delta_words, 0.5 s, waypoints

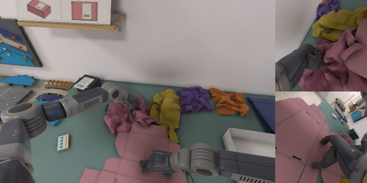R 74 603 188, 1 99 11, -98 -1 22, 84, tips 15 -3 124, 24 96 125, 6 96 125, -10 40 66, -21 39 59. L -24 604 509, 0 100 0, -75 0 -66, 0, tips 14 -37 124, 24 -48 125, 6 -50 125, -10 -41 57, -22 -41 51. Base. Head 8 42. Camera 1419, 0 67 74, 100 0 0

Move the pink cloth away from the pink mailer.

R right 2 down 5 tipright 1 open 1t501499500i501501501m501500501r500500500l500500500 L left 1 up 35 away 2t508458475i492521489m498521486r499499499l500500500 B500500500 E496499
